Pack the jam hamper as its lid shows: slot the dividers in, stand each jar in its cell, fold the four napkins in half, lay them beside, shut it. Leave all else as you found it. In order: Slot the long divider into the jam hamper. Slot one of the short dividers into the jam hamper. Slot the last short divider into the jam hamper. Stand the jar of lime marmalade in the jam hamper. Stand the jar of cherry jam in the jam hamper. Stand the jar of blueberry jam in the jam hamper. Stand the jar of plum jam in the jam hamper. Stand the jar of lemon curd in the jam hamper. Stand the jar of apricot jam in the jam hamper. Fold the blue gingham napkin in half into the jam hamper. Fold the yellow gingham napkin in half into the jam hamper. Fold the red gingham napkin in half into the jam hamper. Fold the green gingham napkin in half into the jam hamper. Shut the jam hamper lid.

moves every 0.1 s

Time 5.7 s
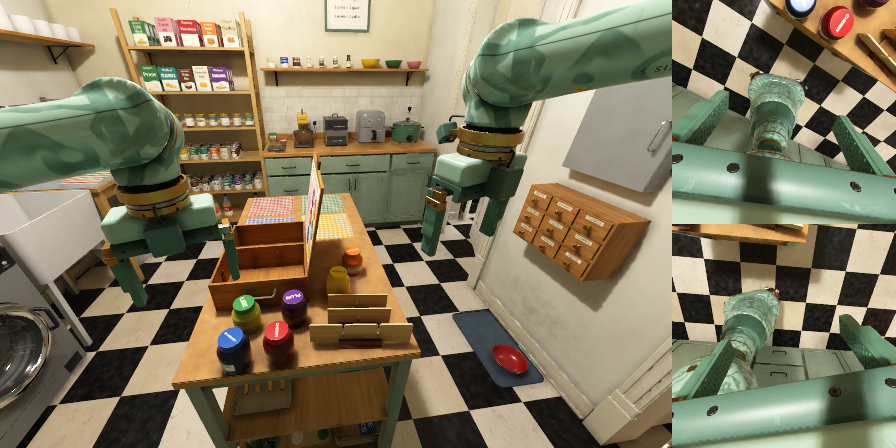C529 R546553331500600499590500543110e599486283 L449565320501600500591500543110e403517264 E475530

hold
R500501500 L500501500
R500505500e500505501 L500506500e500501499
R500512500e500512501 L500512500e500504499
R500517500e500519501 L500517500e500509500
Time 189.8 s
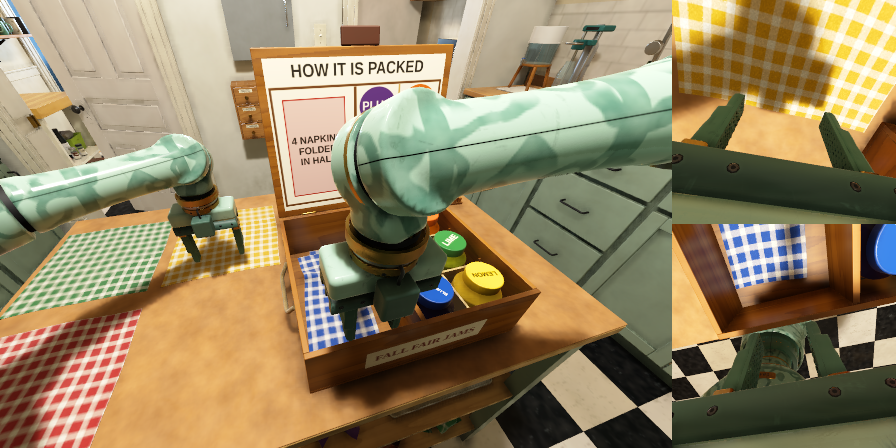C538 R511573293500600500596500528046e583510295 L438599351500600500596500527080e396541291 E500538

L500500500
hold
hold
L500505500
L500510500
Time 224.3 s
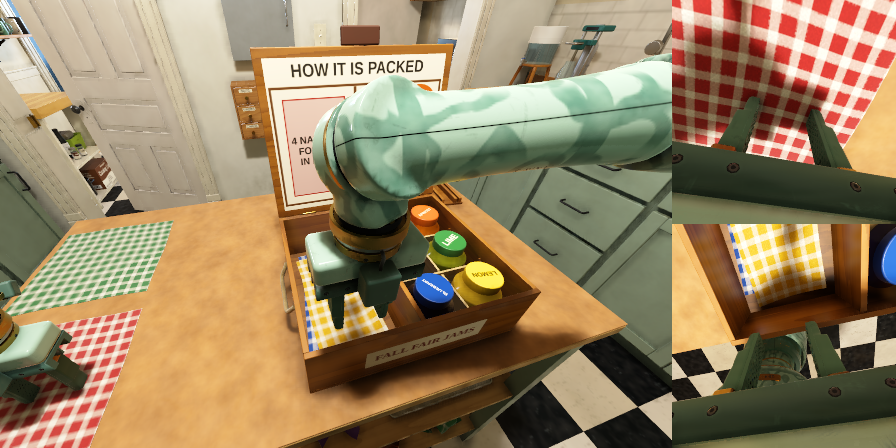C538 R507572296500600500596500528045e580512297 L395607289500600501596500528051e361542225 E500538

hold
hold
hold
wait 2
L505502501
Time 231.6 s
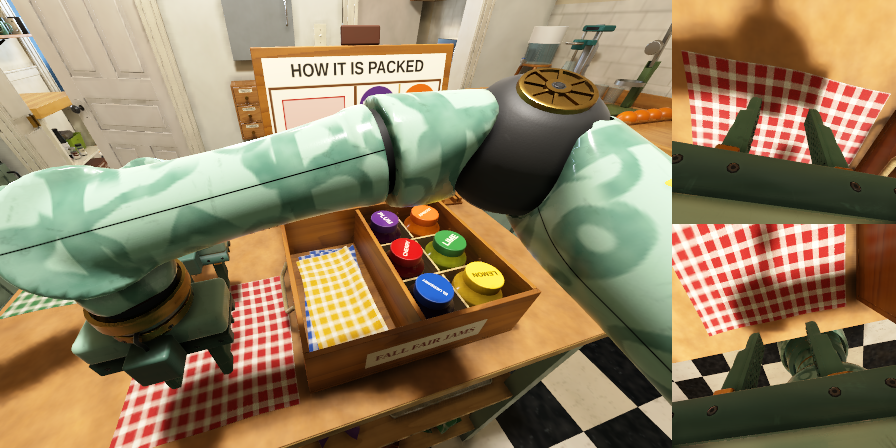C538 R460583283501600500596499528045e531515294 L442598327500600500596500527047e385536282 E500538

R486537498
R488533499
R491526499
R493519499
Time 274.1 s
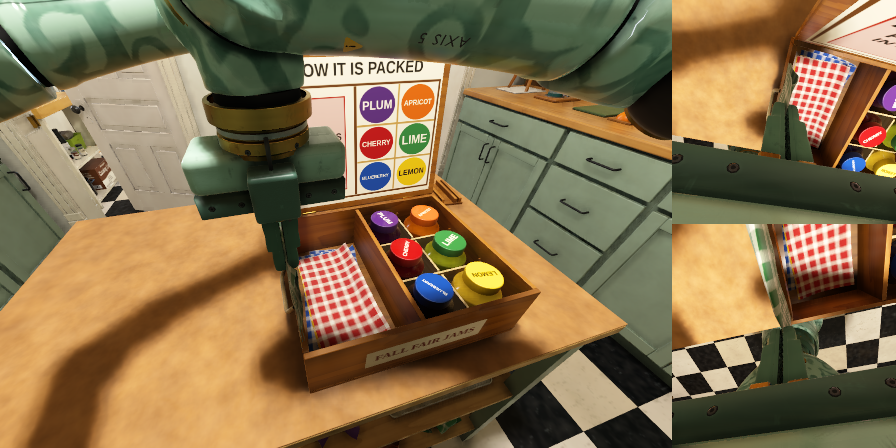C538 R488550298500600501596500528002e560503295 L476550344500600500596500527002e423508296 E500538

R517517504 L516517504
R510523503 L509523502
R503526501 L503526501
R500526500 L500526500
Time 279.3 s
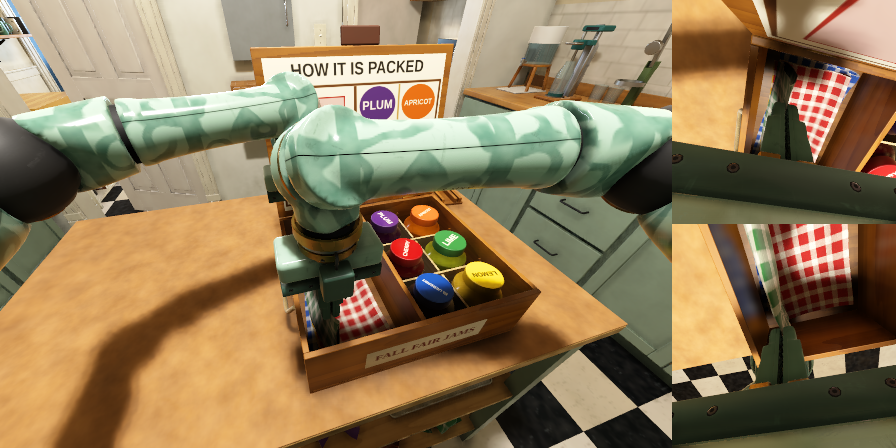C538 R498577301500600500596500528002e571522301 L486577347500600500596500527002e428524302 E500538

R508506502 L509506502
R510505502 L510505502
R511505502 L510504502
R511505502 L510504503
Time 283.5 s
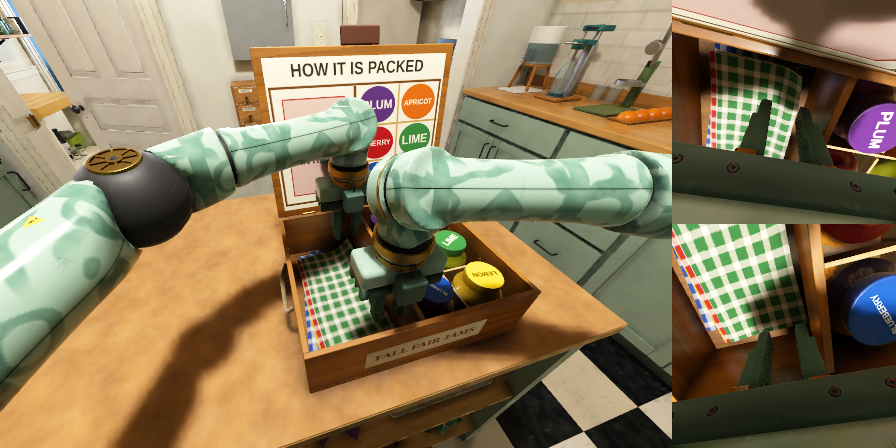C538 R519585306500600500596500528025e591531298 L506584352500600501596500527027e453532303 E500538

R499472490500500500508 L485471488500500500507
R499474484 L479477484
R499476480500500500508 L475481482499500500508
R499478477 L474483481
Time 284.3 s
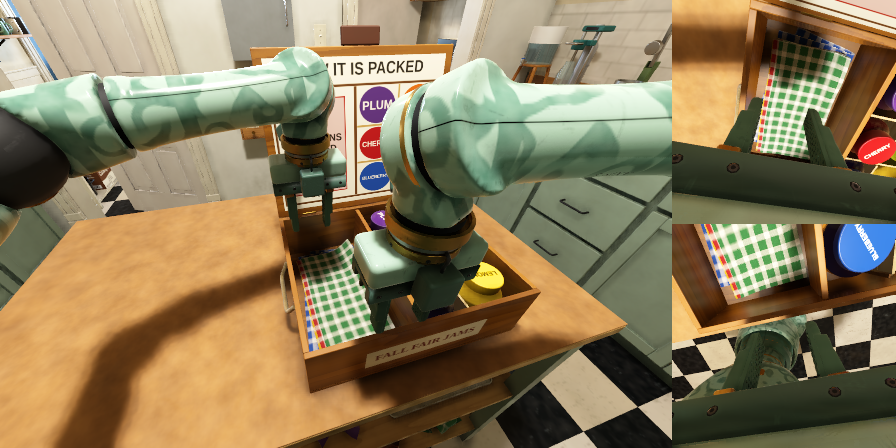C538 R519569293500600500596500528045e592515294 L490570340500600501596500527045e429519301 E500538

R500498498 L498499498
hold
hold
R500499499 L500499499
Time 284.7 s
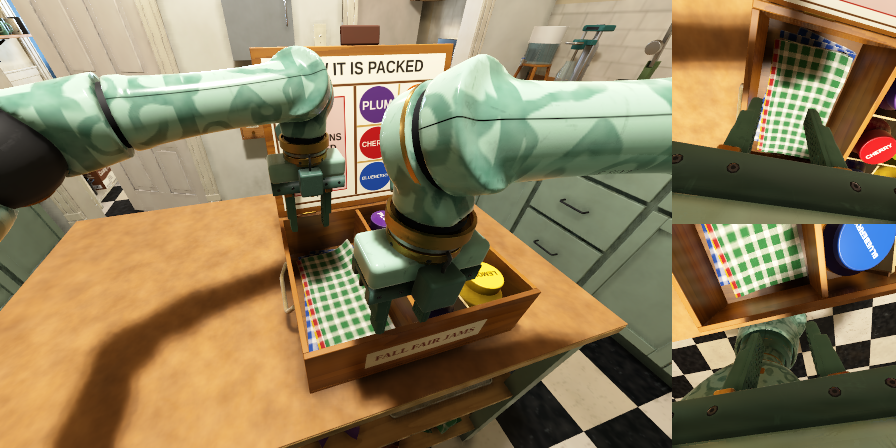C538 R519569293500600500596500528045e591515293 L490570340499600500596501527045e429519301 E500538

R499495499e499489496 L499494499e500492497
R499487498501500500500e499473489 L500487498501500499500e501483494
R500479498e499461485 L500478498e503475492
R500474497e499458483 L500473497501500500500e505472491
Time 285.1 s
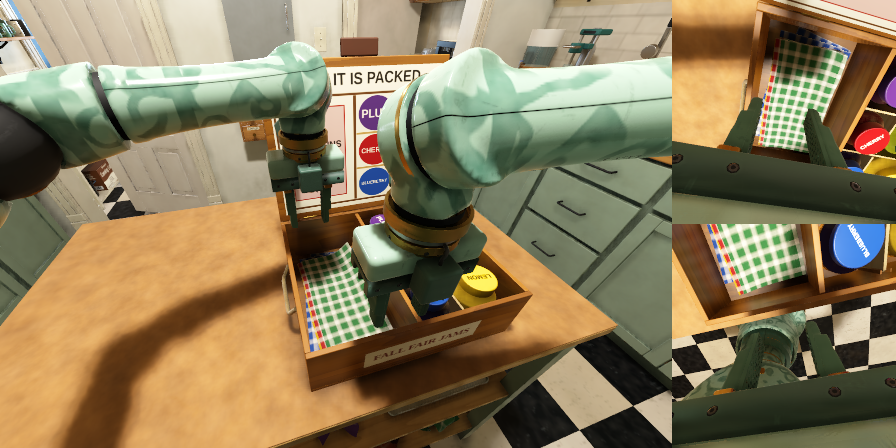C538 R519568295500600501596500528045e591511292 L489569343500600501596500527045e429518301 E500538

R500470499e498458483 L500470499e506472491
R500472500e498463485 L500473500e506475492
R500477500e499470489 L500477500e505478493
R500478499e498472490 L500478499e505479494
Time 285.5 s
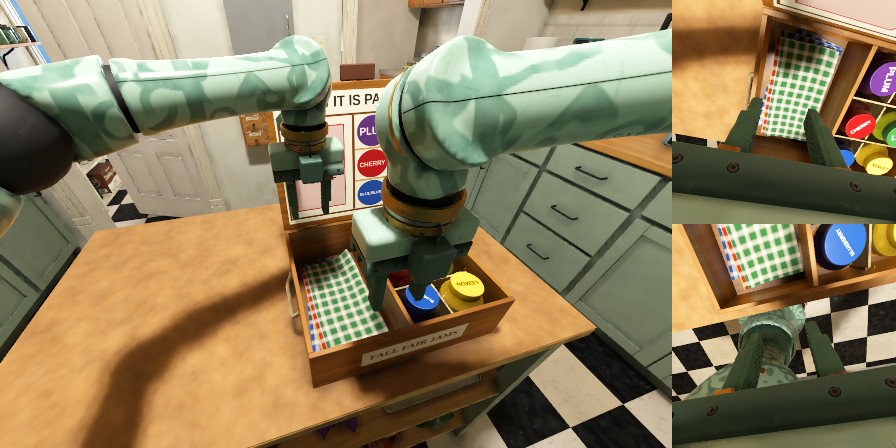C538 R519567299500600501596500528045e590504290 L489568346500600501596500527045e432516302 E500538

R500478500e498472490 L500478500e505479494
R500479500e498474491 L500480500e505482495
R500481500e498476493 L500482500e504484496
R500483500e498476494 L500484500e504485496
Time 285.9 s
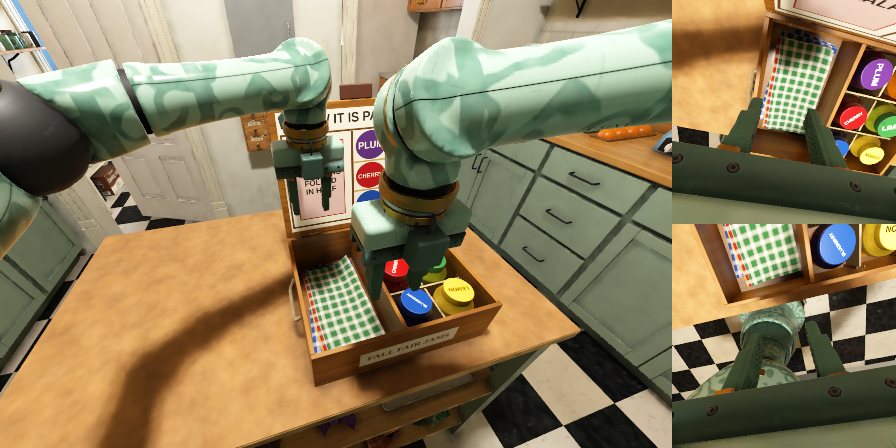C538 R519568303500600501596500528045e589503290 L490569351500600501596500527045e434519304 E500538

R500489500e497481495 L500489500500500500500e504488497
R500496500e498489497 L500496500499500500500e502496499
hold
L500500501
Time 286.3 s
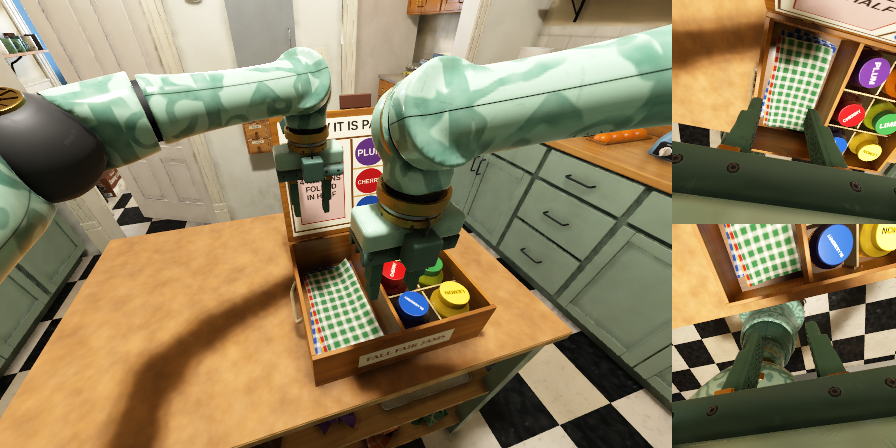C538 R519570305500600501596500528045e589501290 L490571352500600500596500527045e435520304 E500538

hold
R500498499500500500500
R501499499 L498498499501501499500
R505500499 L495498500504502498500
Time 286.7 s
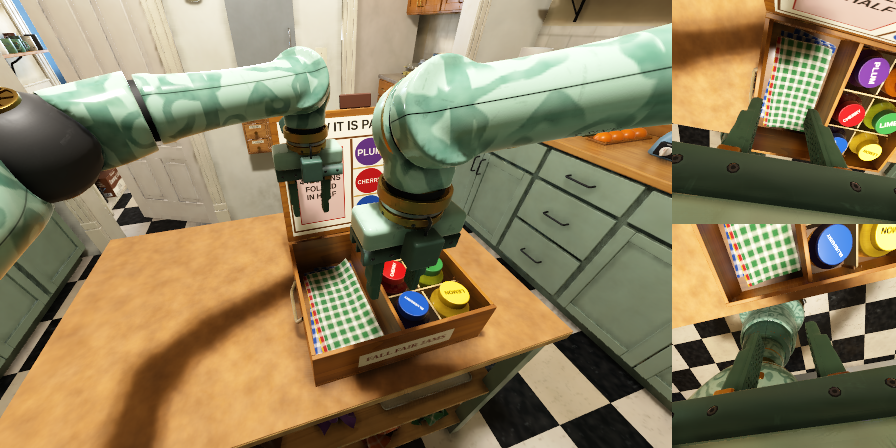C538 R519570305500600501596500528045e589501290 L489571352501600501596499526045e434520304 E500538

R511500497500501500504 L490497500506504496500
R516499496500502500500 L485496499509507494500
R520500496500503500500 L482496499511509493500
R521500496 L482495499512510492500
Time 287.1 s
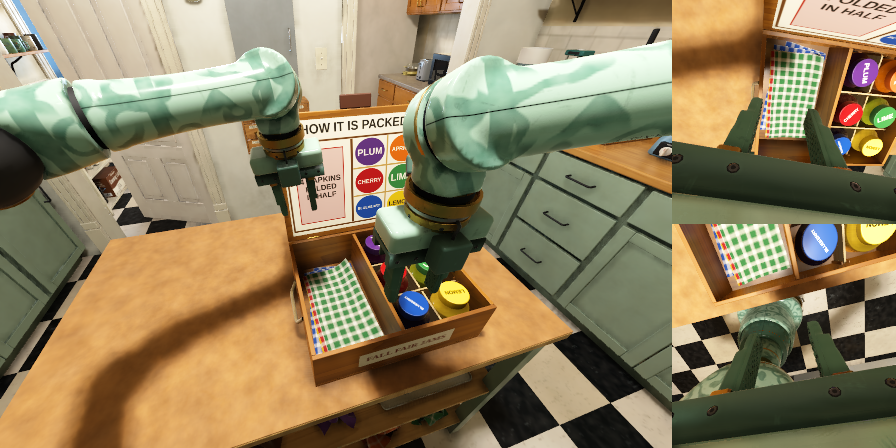C538 R526570304500600501597500525049e595502288 L483570353510598515598488515045e421521302 E500538

R521500496500502500504 L482495499512510492497
R521500496500502500500 L482495499512509492500
R521500496500502499500 L481495499512509492500
R521500496499502499500 L482494498511509492500
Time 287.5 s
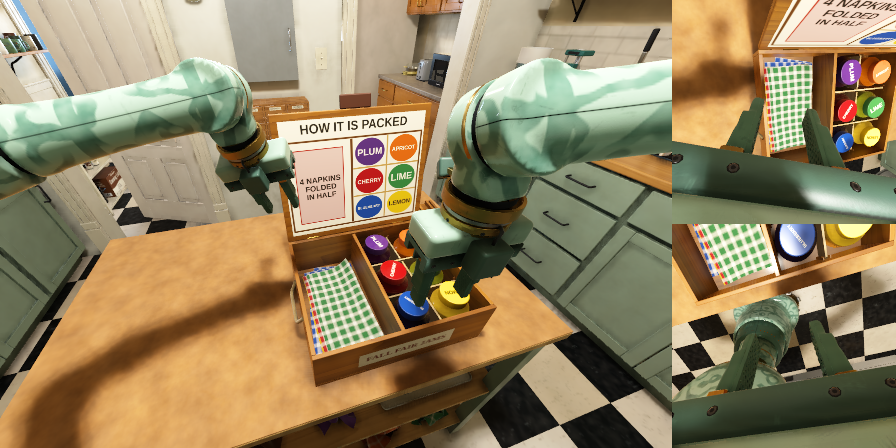C538 R535570302500600501597500522053e603503283 L475568352525592529597475498042e403526297 E500538

R521501496499503499504 L482494498512509492500
R521501496500503500500 L482494499512509492500
R521500496500502500503 L482495499511510492500
R521500496500502500500 L482494499511510492500
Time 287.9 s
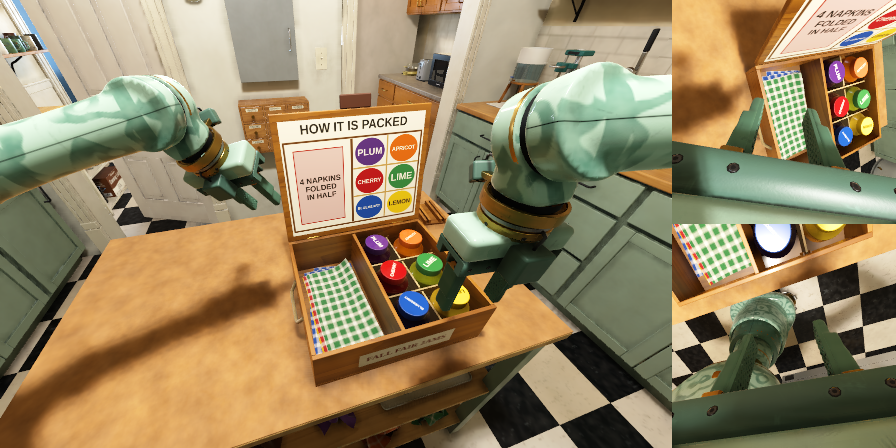C538 R544570301499600500598500519060e611506277 L467565352540582540592465480042e389534289 E500538

R521500496500502499500 L484494499512509492500
R521500496500502499500 L487493502512509492500
R521500495500502499504 L491493505512510492500
R522501496500503500500 L495492510512510492500
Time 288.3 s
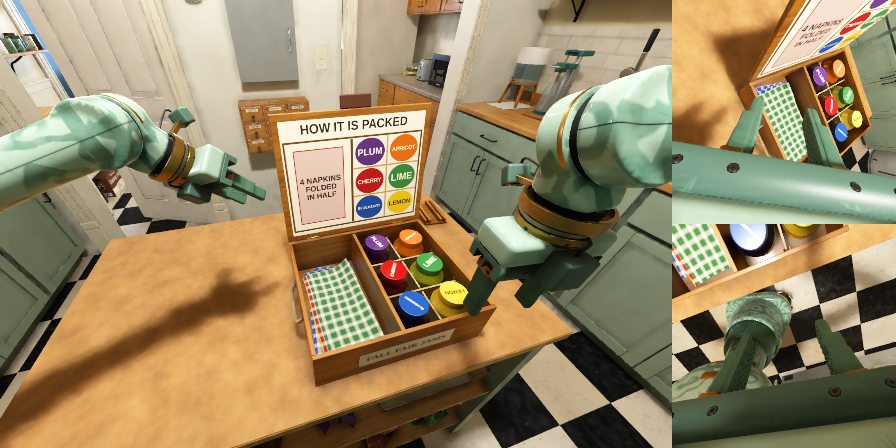C538 R552571300500600500599500516064e619509271 L463563353553571546584460463042e381541281 E500538

R522501496 L499491513512509492500
R521500496499502500500 L501491515512509492500
R521500496500503499505 L501491515512509492500
R521500497500503499500 L500491515512510492500
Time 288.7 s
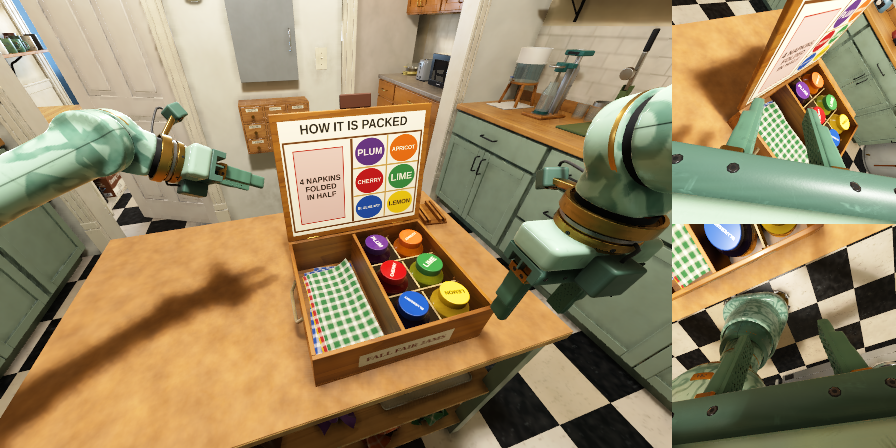C538 R562571298500600500599500512069e625513264 L462559360569553549572459444042e380547279 E500538

R521501497 L501490514512510492500
R521501496500502500500 L501490514513509492500
R521500496500502500504 L501491514513509492500
R521500496500503499500 L501491514512509492500
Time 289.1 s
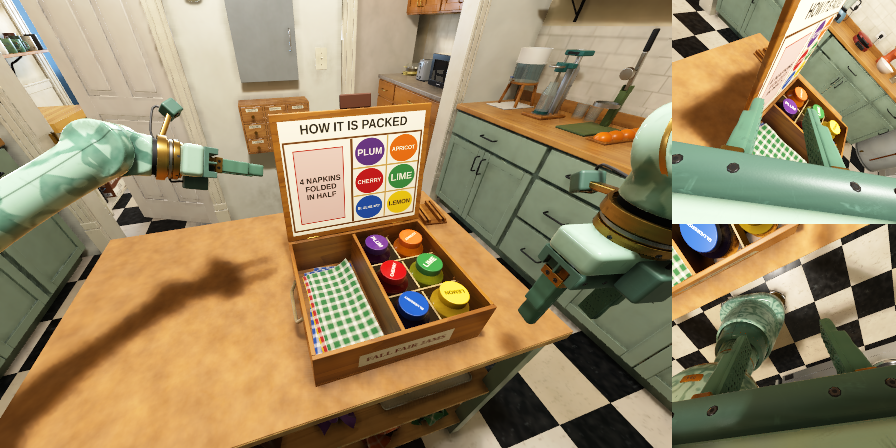C538 R571571297499600500600501509073e631519256 L463555366581536547558463428042e382554280 E500538

R521500496 L501490514512510492500
R521501496500502500500 L501490514513510492500
R521501496499502500504 L500490513513509492500
R521500496499503499500 L500490513512509492500
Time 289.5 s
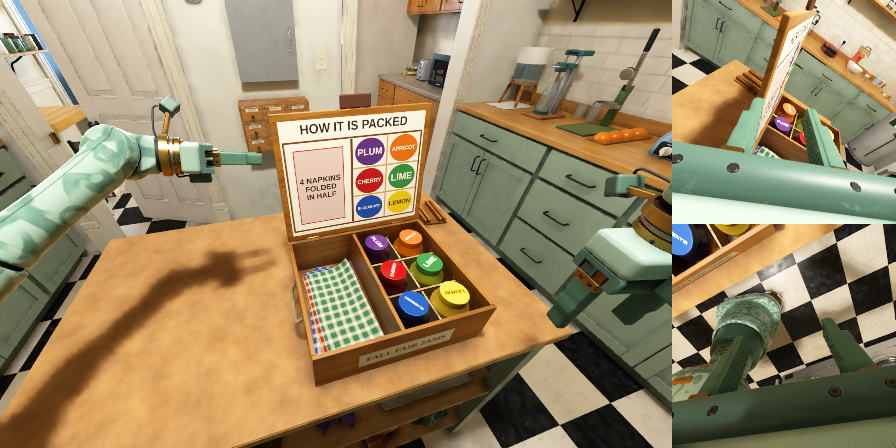C538 R579572295499600500600501506077e635525249 L463551372589520540545470416042e388561284 E500538

R521500496500503499500 L500491512512509492500
R519500496 L500492511511508492500
R517501497500502500503 L500492510510507493500e525509515
R513500498 L500493508508506495500e523506514
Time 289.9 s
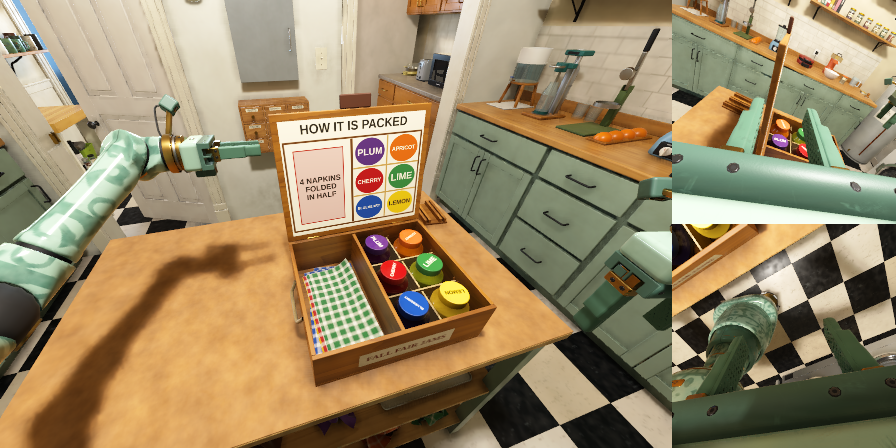C538 R588572294500600500600500502080e637530243 L462547377595503530530481406042e398565291 E500538

R509500498 L501496506505504497500e518503510
hold
R501500499 L500498500501500499500
R500500499
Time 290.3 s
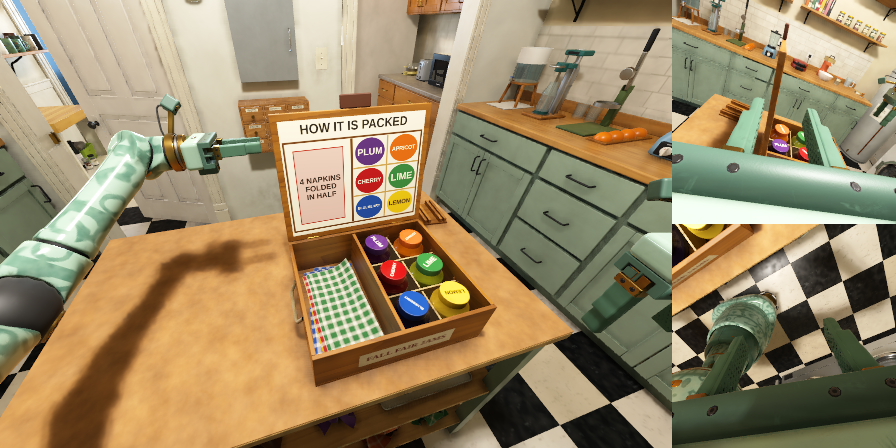C538 R589572294500600500600500502080e637532241 L463547378596500528527484405042e403566293 E500538

L500500500500500500500
hold
L500499499
L500499499
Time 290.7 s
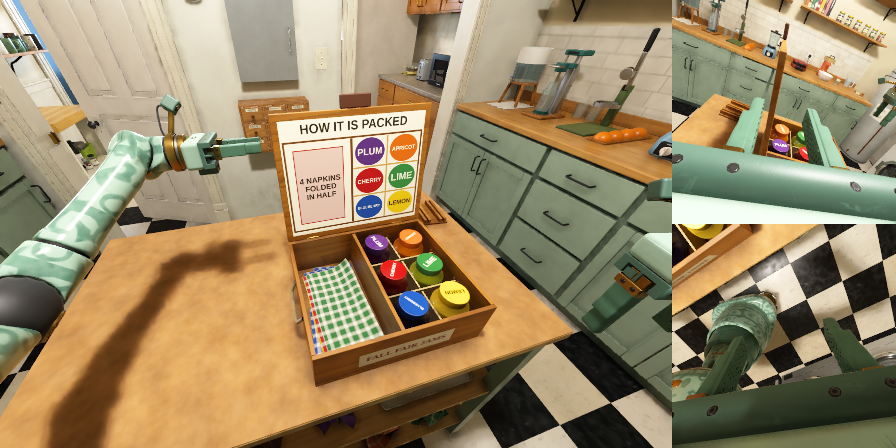C538 R589572294500600500600500502080e637532241 L463547378596500528527484405042e403566293 E500538

L502499502
L505500504
L508499506e512501506
L510500506500500500496e514501507
